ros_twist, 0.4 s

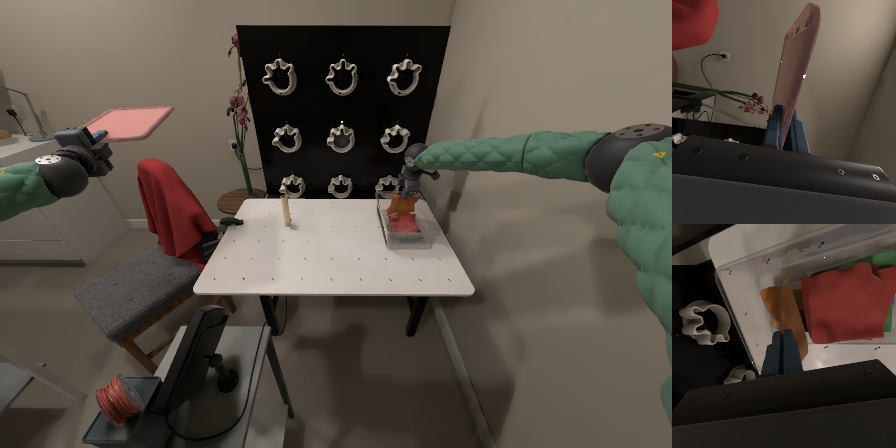R 1045 -251 135, 34 -1 -94, -94 -5 -34, 2. L 805 667 438, 96 26 11, -11 -2 99, 6. Base. Head 2 36. Camera 150 7 644, 80 3 -60, 4 -100 0

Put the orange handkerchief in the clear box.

right_twist: {linear: {x: -0.100, y: -0.004, z: -0.069}, angular: {x: 0.00, y: -0.05, z: 0.00}}
right_gripper: {position: 0.001}
left_twist: {linear: {x: 0.000, y: 0.000, z: 0.000}, angular: {x: 0.00, y: 0.00, z: 0.00}}
left_gripper: {position: 0.005}
cmd_vel: {linear: {x: 0.000, y: 0.000}, angular: {z: 0.002}}
head: {pan: 0.00, tilt: 0.00}
